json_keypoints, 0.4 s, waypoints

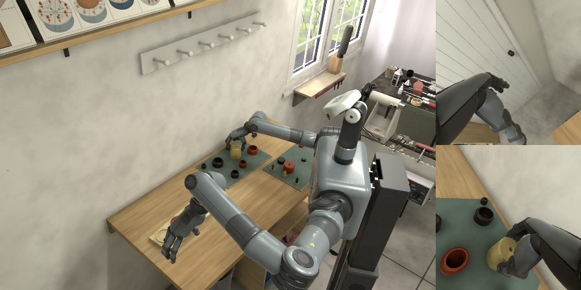R 502 -551 944, 0 0 -100, 100 0 0, 51, tips 16 13 123, 27 80 125, 6 81 124, -14 43 57. L 506 340 1230, 0 -1 -100, -56 -83 1, 96, tips 17 13 122, 29 -106 123, 6 -107 125, -18 -107 121. Camera 236 1043 2169, 18 -78 -60, -97 -24 2
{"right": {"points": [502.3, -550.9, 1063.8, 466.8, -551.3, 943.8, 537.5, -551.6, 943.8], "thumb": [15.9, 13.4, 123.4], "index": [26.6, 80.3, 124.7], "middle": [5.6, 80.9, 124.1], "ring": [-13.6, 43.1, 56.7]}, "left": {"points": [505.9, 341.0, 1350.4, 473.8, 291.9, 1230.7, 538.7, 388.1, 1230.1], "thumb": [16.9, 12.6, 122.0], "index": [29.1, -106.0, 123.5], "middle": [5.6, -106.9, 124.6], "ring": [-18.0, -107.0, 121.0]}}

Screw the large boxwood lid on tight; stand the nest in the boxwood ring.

{"right": {"points": [503.6, -549.4, 1059.6, 487.2, -527.1, 939.5, 520.3, -572.3, 939.7], "thumb": [21.2, 51.6, 113.2], "index": [25.6, 60.0, 121.2], "middle": [5.6, 62.3, 119.3], "ring": [-13.5, 43.2, 56.7]}, "left": {"points": [506.6, 340.1, 1350.4, 474.5, 291.1, 1230.7, 539.4, 387.3, 1230.1]}}
